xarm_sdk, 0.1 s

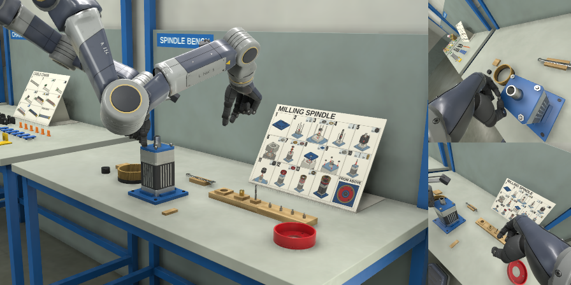R 465 -350 1153, -8 33 -94, 96 26 1, 12, tips 15 28 125, 15 66 125, 6 44 74, -10 40 66, -21 39 60. L 477 33 1010, 0 -1 -100, -47 -89 0, 1, tips 18 -35 106, 18 -59 108, 6 -43 73, -10 -40 65, -21 -39 59. Base. Camera -478 -1222 1382, 70 68 -22, 70 -71 1
right.set_servo_cartesian([464.7, -350.2, 1152.5, 179.6, -19.9, 105.4])
right.set_gripper_position(103)
right.move_thumb(15.0, 28.3, 124.6)
right.move_index(15.3, 66.1, 125.1)
right.move_middle(6.4, 43.9, 74.5)
right.move_ring(-9.6, 39.9, 65.7)
right.move_little(-21.5, 39.2, 59.5)
left.set_servo_cartesian([476.6, 33.0, 1009.9, 179.7, -0.3, -27.7])
left.set_gripper_position(9)
left.move_thumb(17.5, -35.3, 106.4)
left.move_index(18.1, -59.4, 108.4)
left.move_middle(6.4, -43.2, 73.2)
left.move_ring(-9.8, -40.2, 64.7)
left.move_little(-21.3, -39.3, 58.7)
base.move(0.0, 0.0, 0.0)

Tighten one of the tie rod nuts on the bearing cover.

right.set_servo_cartesian([464.6, -349.9, 1152.4, 179.6, -19.9, 105.4])
right.set_gripper_position(98)
right.move_thumb(15.0, 28.5, 124.7)
right.move_index(15.2, 65.8, 125.0)
right.move_middle(6.4, 44.0, 74.7)
right.move_ring(-9.6, 39.8, 65.7)
right.move_little(-20.9, 39.1, 59.2)
left.set_servo_cartesian([476.5, 32.3, 1010.2, 179.8, -0.3, -1.7])
left.set_gripper_position(0)
left.move_thumb(17.6, -37.3, 106.3)
left.move_index(18.1, -59.4, 107.4)
left.move_middle(6.3, -43.3, 74.8)
left.move_ring(-9.9, -40.2, 65.8)
left.move_little(-21.0, -39.2, 60.0)
